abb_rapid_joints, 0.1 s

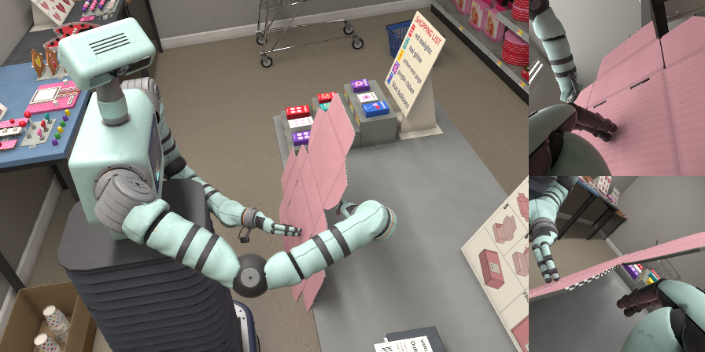R joints 54 36 -21 64 133 -112 -39, 542 -179 940, -3 24 -97, -13 96 24, 81, tips 13 -11 103, 18 89 104, 4 90 105. L joints 6 12 -50 95 -98 -26 68, 417 -32 814, 95 -3 -32, -15 83 -54, 81, tips 14 10 102, 18 -89 104, 4 -88 106. Torso joints 263. Base. Camera 349 -1020 1832, 1 78 -63, 99 -11 -12
T_ROB_R: MoveAbsJ [53.9,36.3,-20.5,63.9,133.2,-112.4,-38.8], vmax, fine, tool0;
T_ROB_R: g_MoveTo 80.6;
T_ROB_R: Set_thumb [12.7,-10.7,103.2];
T_ROB_R: Set_index [17.8,89.4,104.1];
T_ROB_R: Set_middle [3.6,89.7,105.0];
T_ROB_L: MoveAbsJ [6.2,12.5,-50.4,95.0,-97.8,-25.7,67.7], vmax, fine, tool0;
T_ROB_L: g_MoveTo 80.6;
T_ROB_L: Set_thumb [14.2,10.3,102.4];
T_ROB_L: Set_index [17.8,-89.3,104.2];
T_ROB_L: Set_middle [4.5,-87.6,105.6];
Set_torso [263.3];
Set_base [0.0,0.0,0.0];

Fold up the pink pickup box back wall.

T_ROB_R: MoveAbsJ [50.5,38.5,-20.3,72.8,133.9,-110.4,-34.7], vmax, fine, tool0;
T_ROB_R: Set_thumb [12.6,-10.3,103.3];
T_ROB_R: Set_index [17.8,89.0,104.3];
T_ROB_R: Set_middle [3.6,89.2,105.4];
T_ROB_L: MoveAbsJ [7.6,12.8,-50.7,93.9,-98.6,-26.7,70.7], vmax, fine, tool0;
T_ROB_L: g_MoveTo 70.7;
T_ROB_L: Set_thumb [17.7,6.4,103.4];
T_ROB_L: Set_index [17.8,-89.0,104.3];
T_ROB_L: Set_middle [2.6,-87.4,105.7];
Set_base [0.0,0.1,0.0];
